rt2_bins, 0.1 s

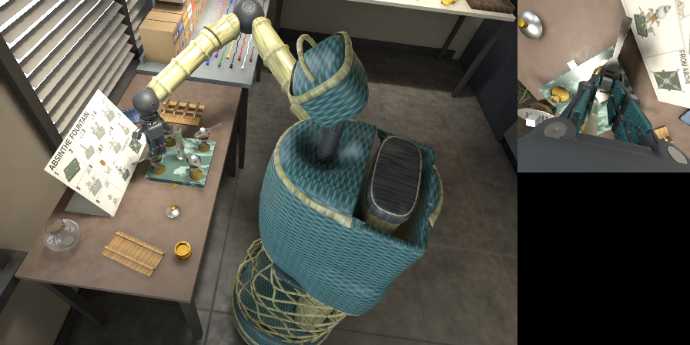R 676 -62 909, 1 1 -100, 88 -48 0, 25. Base. Camera 34 593 1869, 19 -59 -78, -92 -39 7

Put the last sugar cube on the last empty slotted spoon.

0 129 127 138 128 128 128 186 128 128 128
